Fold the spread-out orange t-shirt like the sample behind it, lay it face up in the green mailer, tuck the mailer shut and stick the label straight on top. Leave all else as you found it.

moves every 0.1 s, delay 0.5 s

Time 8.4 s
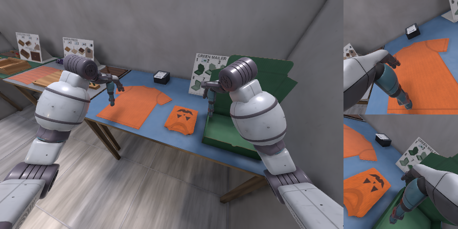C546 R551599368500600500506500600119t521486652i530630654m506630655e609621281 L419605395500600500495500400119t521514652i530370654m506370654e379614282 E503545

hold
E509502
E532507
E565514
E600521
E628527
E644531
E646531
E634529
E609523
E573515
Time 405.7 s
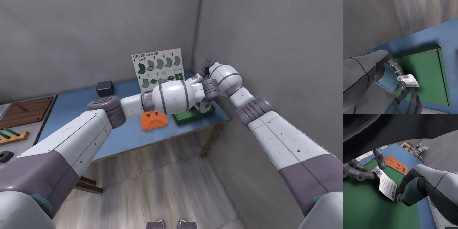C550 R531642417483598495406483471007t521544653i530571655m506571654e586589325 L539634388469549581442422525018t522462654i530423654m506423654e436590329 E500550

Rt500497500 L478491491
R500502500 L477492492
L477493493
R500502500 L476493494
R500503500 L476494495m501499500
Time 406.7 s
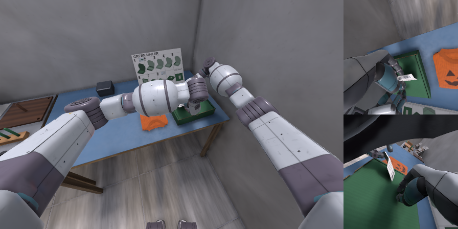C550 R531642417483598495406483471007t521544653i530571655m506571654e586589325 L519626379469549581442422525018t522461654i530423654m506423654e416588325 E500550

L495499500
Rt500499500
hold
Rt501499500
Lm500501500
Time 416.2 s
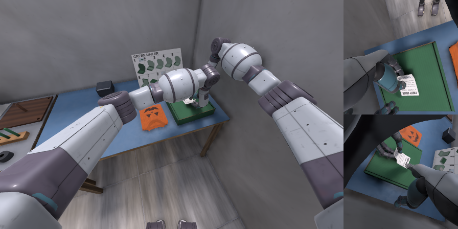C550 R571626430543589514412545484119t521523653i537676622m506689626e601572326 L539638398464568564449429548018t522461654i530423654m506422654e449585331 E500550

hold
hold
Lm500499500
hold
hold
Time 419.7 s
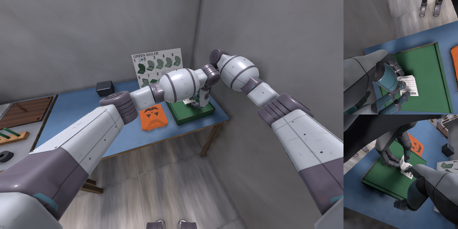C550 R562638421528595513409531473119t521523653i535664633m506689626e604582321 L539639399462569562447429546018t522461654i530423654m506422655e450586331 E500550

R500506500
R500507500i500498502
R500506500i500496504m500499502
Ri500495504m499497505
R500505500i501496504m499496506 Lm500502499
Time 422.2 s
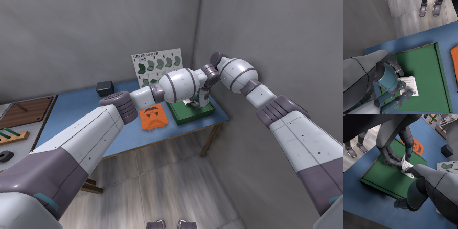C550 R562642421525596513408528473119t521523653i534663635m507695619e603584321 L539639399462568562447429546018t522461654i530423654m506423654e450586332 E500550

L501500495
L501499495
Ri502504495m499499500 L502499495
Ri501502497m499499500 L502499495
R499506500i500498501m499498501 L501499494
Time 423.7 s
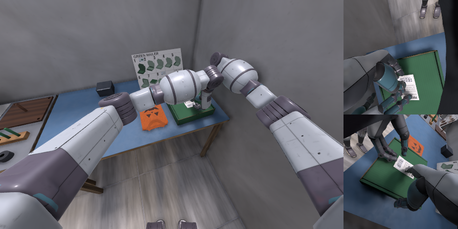C550 R562642421524596513408527472119t521523653i534665633m505689627e603584321 L541637392462568562447429546018t522461654i530423654m506423654e449587331 E500550

R500506500i501494505
R500506500i501493506m501504494
Ri501495505m499504494
Ri500495504m498504494
Ri500494505m498503495
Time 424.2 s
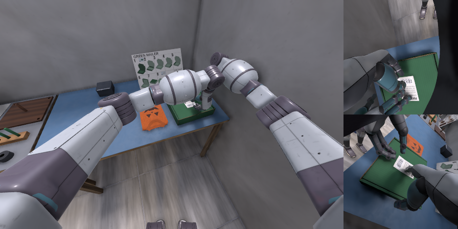C550 R562642421524596513408527473119t521523653i535665632m507691624e603584321 L541636390462568562447429546018t522461654i530423654m506423654e448587331 E500550

Ri499493505m499502498
Ri499492506 L500502501
Ri500494505m500501499 L501502502
Ri500493505m500497503
Ri500494505
Ri501497502m500500499 L500501501
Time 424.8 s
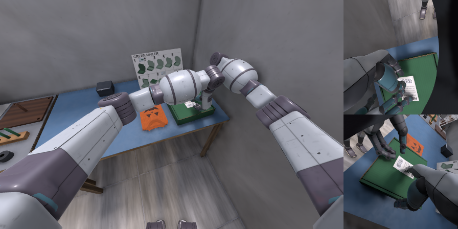C550 R562642421524596513408527473119t521523653i535665633m506693622e603584321 L541635390462568562447429546018t522461654i530423654m506423654e448587331 E500550

Ri501496503m500505494
Ri501499500m500505494 Lt500502499i500498500m500498500
Ri501497502m501504494 L498499500t500505499i500495500m500494500
R501505500i501496503m501504494 L496497498t500509500i500491501m500491501e493496502
R501502500i501494506m500498502 L491493495t500511500i500490500m500489500
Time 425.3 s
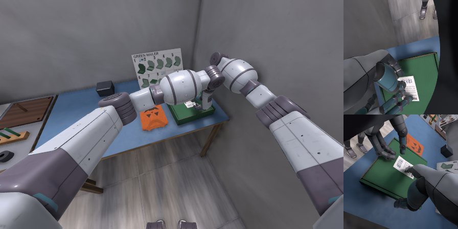C550 R562642421524596513408527472119t521523653i535664634m506690626e603584321 L541636390462568562447429546018t522461654i530423654m506423654e449587331 E500550

R501500500i501495505m500495507 L487489493t500511500i500489500m500489500
R501497500 L481485490t500512500i500489500m500489500
R500495500i500493506 L477483487t500512500i500489500m500489500
R500494500i500498502m500499501 L473484485t500512500i500489500m500489500
R500493500i500505496m500500499 L471484484500500500500t500511500i500489500m500489500
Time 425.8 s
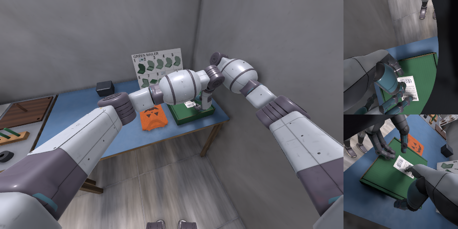C550 R562642421525596513408528473119t521522653i535666632m507696618e603584320 L539634389462568562448429546035t522469653i530414655m506414655e446586331 E500550

R500493500i499505496m500500499 L468486483501500499500t500511500i500489500m500489500
R500494500i500505496m499500500 L467487483t500511500i500489500m500489500
R500496500i500502498m500500501 L465488483502500498500t500512500i500489500m500489500
Ri500501499 L464488482502500498500t500512500i500489500m500489500
R501499499499500499500 L461489482502499498500t500512500i500490500m500489500
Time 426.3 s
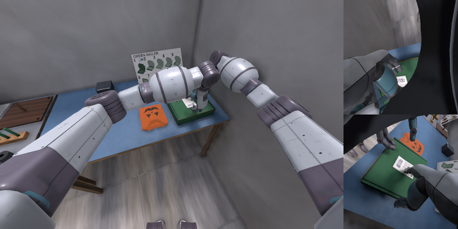C550 R562639421528595514409530473119t521523653i535662636m507690626e604583320 L528626382462568563447429546070t521487653i530397655m506397654e433584330 E500550

R500500498498500499500i500502498m500502498 L460489482502499498500t500510499i500489499m500489500
R501500496498500499500m500503496 L458490482502499498500t500508499i500491499m500491500
R502501494498500499500 L457491482502500499500i500496499
R504501491498500499500m500503496 L455491482503500499500i500498500
R504501490498500500500 L454492482503500498500
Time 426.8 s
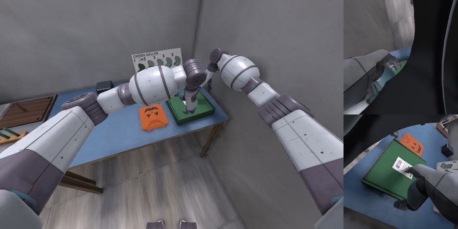C550 R563637421528595514409531473119t521523653i535664634m506690626e604582321 L512620374465567565445429544102t521504653i530381655m506381655e413585325 E500550

R504502489498500500500 L454493482502499498500
R504501489498500499500 L455494482502499498500
R503502490498500499500 L461496485
R504502492 L468498488501500499500
R502502494499500500500 L479499492e478492483
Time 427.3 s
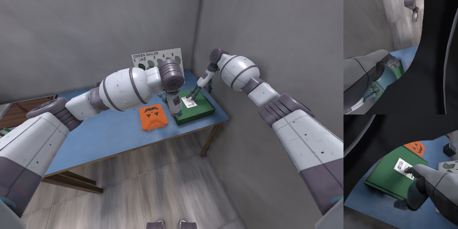C550 R564637418530595511409532472119t521523653i535663634m506692623e606582319 L491615365467565568443429540119t521513652i530371653m505370655e389584315 E500550

R502501497499500500500 L487499496
L495499499
L499502499500500500500
L500501500
R500499500
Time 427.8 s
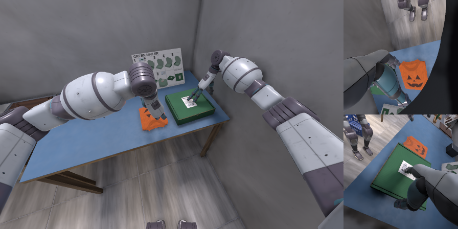C550 R566638413531595508410532471119t521523653i535663634m506693622e610584317 L472613358469564570440429538119t521513652i530370653m506370655e371581302 E500550

hold
hold
hold
L500499500
hold
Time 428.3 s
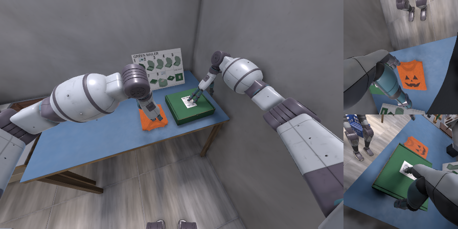C550 R566638413531595508410531471119t521523653i535663634m506693622e609584317 L469613357469564571440429538119t521513652i530370653m506370655e370580301 E500550

hold
hold
hold
hold
hold
hold
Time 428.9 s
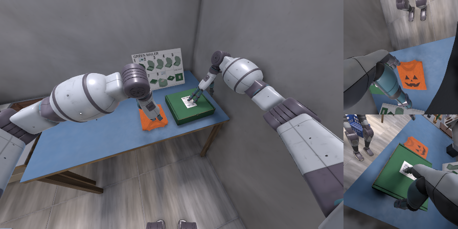C550 R566638413531595508410531471119t521523653i535664634m506693622e609584317 L469612357469564570440429538119t521513652i530370653m506370655e370580301 E500550

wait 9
R500502500
R500504499
R500507499
R500508499
R500508499
R500508499
R501507500i501505495
R501508500m500504495
Rm499504494 L500501500
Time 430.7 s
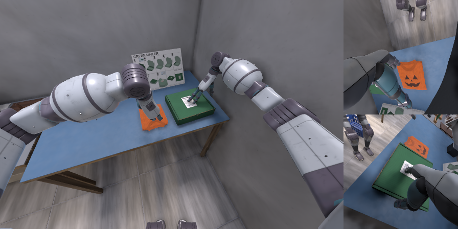C550 R566641412531595508410531471119t521523653i535664634m506693622e609585317 L469612357469564570440429538119t521513652i530370653m506370655e370580301 E500550

R499506499i501505495m499504494
Rm500498503
Ri502505496m500495507
Ri502505495m501496506
Rm500497503
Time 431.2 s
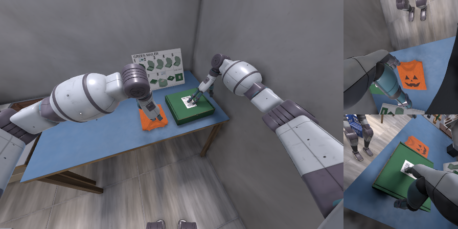C550 R566642412528596507409529471119t521523653i535665633m506697617e609586317 L469613357469564570440429538119t521513652i530370653m506370655e369580301 E500550

Ri501500500m501497504
Ri500495505
Rm501493509
hold
hold
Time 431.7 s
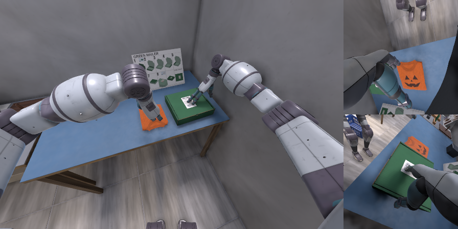C550 R566643412528596507409529471119t521522653i536670628m506694620e609586317 L469613357469564570440429538119t521513652i530370653m506370655e370580301 E500550

hold
Rm500495505
Rm500496504
Rm500496505
Rm500492509
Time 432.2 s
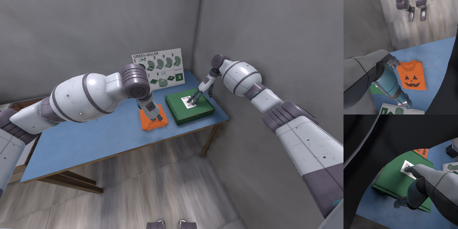C550 R565642412528596507409529471119t521523653i536667631m506692623e609586317 L469613357469564571440429538119t521513652i530370653m506370655e370580301 E500550

Ri500498501m500489512
hold
Rm500489512
Ri500498501
R504506501i500498502
Ri500498502
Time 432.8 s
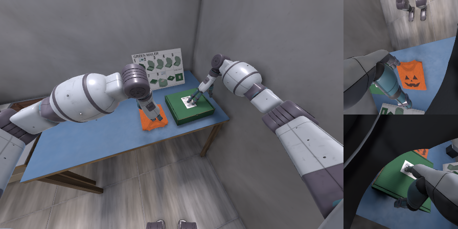C550 R565642412528596507409528471119t521523653i536667631m506692623e609586317 L469613357469564571440429538119t521513652i530370653m506370655e370580301 E500550

R504507501i500497502
R505508501i500497502m499491510
Rm499491509
R506509501m499492508
R505509502m499493507
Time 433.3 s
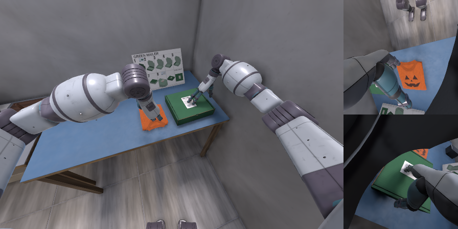C550 R565642412527596507409528470119t521523653i536665632m506690625e609586317 L469613357469564571440429538119t521513652i530370653m506370655e370580301 E500550

Rm500491509
R504508501m500490511
Rm500491510
Rm500492509
hold
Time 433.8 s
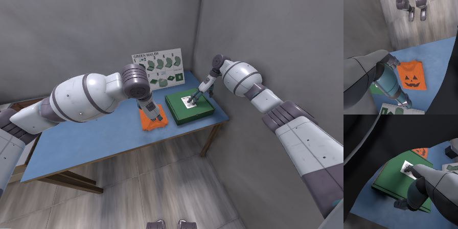C550 R566643412526596507408527470119t521523653i536665632m506691624e609587317 L469613357469564571440429538119t521513652i530370653m506370655e370580301 E500550

hold
hold
Rm500492509
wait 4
Rm500491510
hold
hold
Rm500490511
Rm500489512
R504506501
R504504501
R504500501
R503496501m499491510
R501493500m499493507
R499491499m499497503
R494491497m500503496
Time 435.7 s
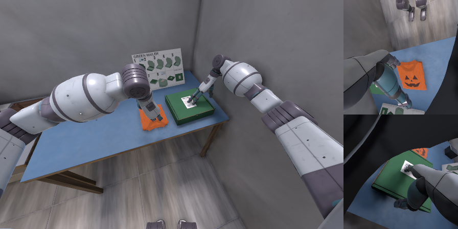C550 R566643413525596507408526470119t521523653i536665632m506691625e609587317 L469613357469564571440429538119t521513652i530370653m506370655e370580301 E500550

R489492494m501506492
R485495492m501506493e502499499
R482499490m500503497e502501499
R480502489m500501500
R480506489
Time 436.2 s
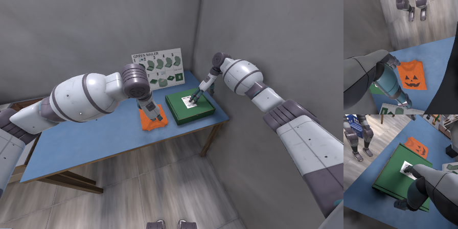C550 R566639412530595508409530471119t521523653i536662634m506685631e610585317 L469612357469564570440429538119t521513652i530370653m506370655e369580301 E500550

R487508493
R494510497
R500510500
R501510500
R502510501m500499501
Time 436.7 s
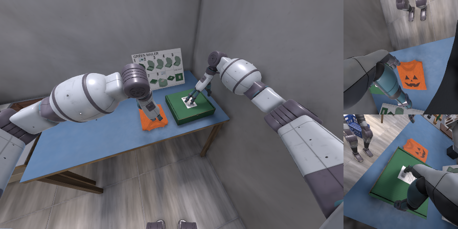C550 R558638407531595508410532471119t521523653i536662634m506690625e610586316 L469612357469564570440429538119t521513652i530370653m506370655e369580301 E500550

R502511500m500499501
R502511500m499499501
R502510500m499498502
R501509501m499497503
Rm499496505
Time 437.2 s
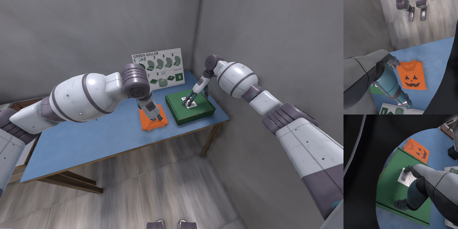C550 R556642407529595508409530471119t521523653i536663634m507691624e609588315 L469612357469564571440429538119t521513652i530370653m506370655e369580301 E500550

Rm499494507
R501508500m500492508
Rm500491509
Rm500491510
Rm500493508
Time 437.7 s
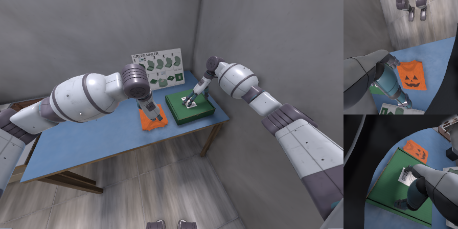C550 R556643407526596507408527470119t521523653i536664633m506691623e609589315 L469612357469564571440429538119t521513652i530370653m506370655e369580301 E500550

Rm500494507
Rm500494507
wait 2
Rm499493508
Rm499492508
R501506500m499494507
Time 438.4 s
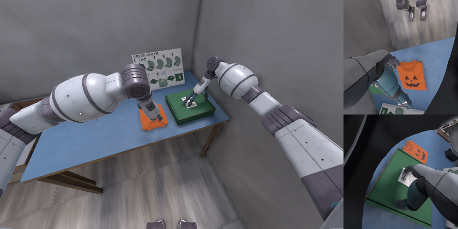C550 R556643407525596507408526470119t521523653i536663634m506690625e609589315 L469612357469564571440429538119t521513652i530370653m506370655e370580301 E500550

R500504500m499495505
R500501500
R500497500m500498502
R500493500m500498502
R500490500
R502490501m500499500
R504491503m500501499
R507494506m500502498
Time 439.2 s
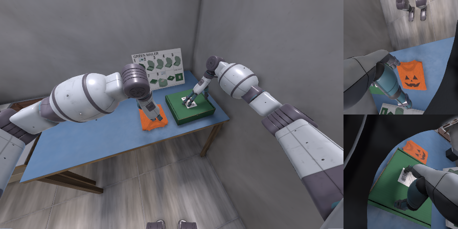C550 R555642406527596507409528470119t521523653i536662634m506689626e609589315 L469612357469564570440429538119t521513652i530370653m506370655e370580301 E500550

R509497507
R509502507
R509506506
R506508505
R504509503
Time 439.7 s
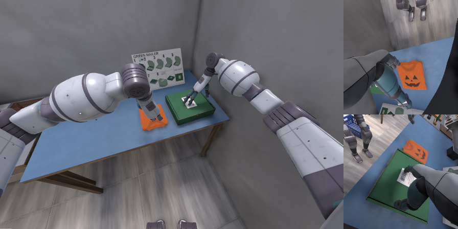C550 R557637407530595508410531471119t521523653i536662634m506689626e610586316 L469612357469564571440429538119t521513652i530370653m506370655e369580301 E500550

R502510501
R502511501
R502510501
R502511500
R501511500m500498503
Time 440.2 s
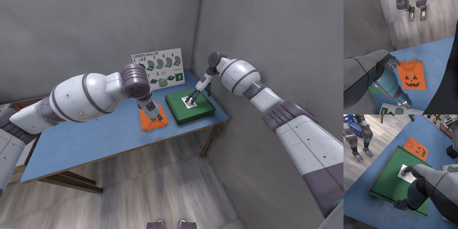C550 R561640410530595508410531471119t521523653i536662634m506689626e609586317 L469612357469564570440429538119t521513652i530370653m506370655e369580301 E500550

R501510500m500496505
R500509500m501495507
Rm501493508
hold
Rm500499501
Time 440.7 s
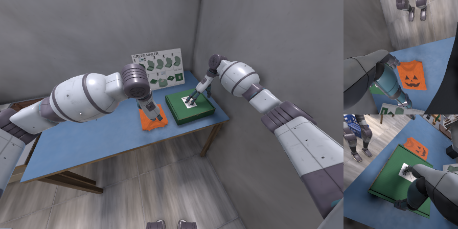C550 R561642411527596507409528471119t521523653i536663633m506691624e608587317 L469612357469564571440429538119t521513652i530370653m506370655e369580301 E500550

Rm500501498
Rm500502496
Rm499502496
Rm499500499
Rm499498503
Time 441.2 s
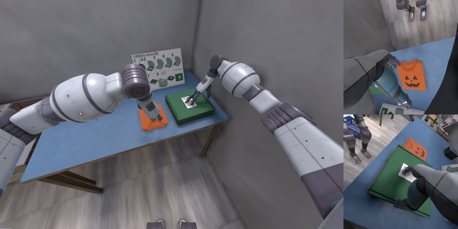C550 R561643411525597507408526471119t521523653i537662634m507690626e608588317 L469612357469564571440429538119t521513652i530370653m506370655e369580301 E500550

Rm500496506
hold
R500508500m501496506
Rm501495507
Rm502494508
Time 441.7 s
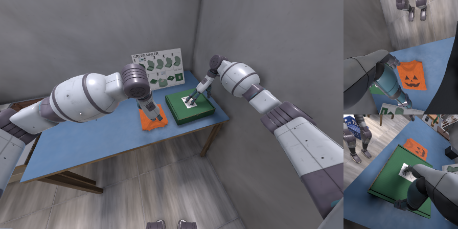C550 R561643411526596506408527470119t521523653i536663633m506692622e608588317 L469612357469564571440429538119t521513652i530370653m506370655e369580301 E500550

Rm502497503
Rm501503495
Rm501504494
R500507500m500503495
R499505499m499499501
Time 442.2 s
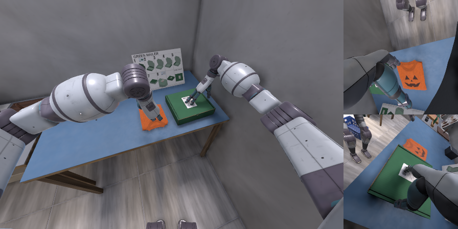C550 R561643411525597507408526471119t521523653i536662634m506691625e608588317 L469612357469564571440429538119t521513652i530370653m506370655e369580301 E500550

R499502499m499496504
R499499499m499496505
R498495499m500497505
R498491500m500496506
R498489502m500496506
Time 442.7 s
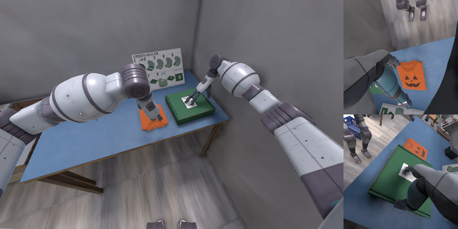C550 R561643411526596506408527470119t521523653i536663634m507694620e608588317 L469612357469564571440429538119t521513652i530370653m506370655e369580301 E500550

R498490506m500497503 L500500500
R497494510m500501499
R495497515m500504494
R493499517m500505494e483490513
R492503517m500505494e481490513
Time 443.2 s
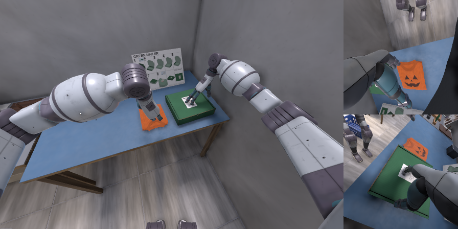C550 R560638411530595508409531471119t521523653i536662634m506688628e609586317 L469612357469564571440429538119t521513652i530370653m506370655e369580301 E500550

R494507514m500505494e483494510
R496508509m500504494e488499506
R500509505
R502510502m500502497
R502510501m500504494
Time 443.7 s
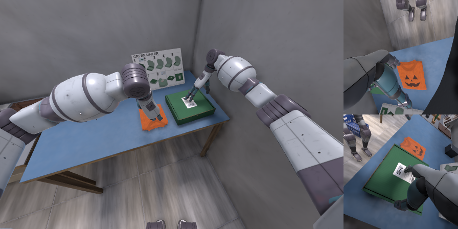C550 R558638417530595507410531471119t521523653i536662634m506689628e602582322 L469612357469564570440429538119t521513652i530370653m506370655e370580301 E500550

R502511500m499505494
R501511499m499504494
R501511499m499504494
R501511500m499501497
Rm500495506
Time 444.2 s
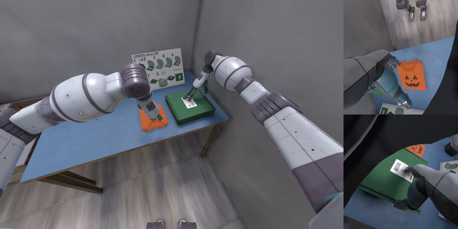C550 R557641421529595508409530471119t521523653i536663634m507692623e598582324 L469612357469564571440429538119t521513652i530370653m506370655e369580301 E500550

Rm501494508
hold
Rm501495506
Rm501493508
Rm501492510
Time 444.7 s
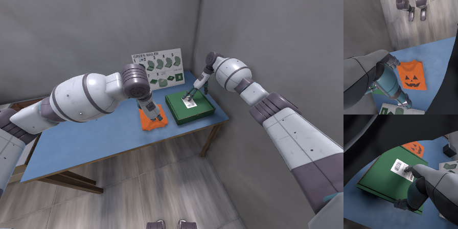C550 R558643421526596506408527470119t521523653i536664633m505694619e597583324 L469612357469564571440429538119t521513652i530370653m506370655e369580301 E500550

hold
Rm501491509
Rm501496504
Rm501499500
Rm501497503
Rm501496504
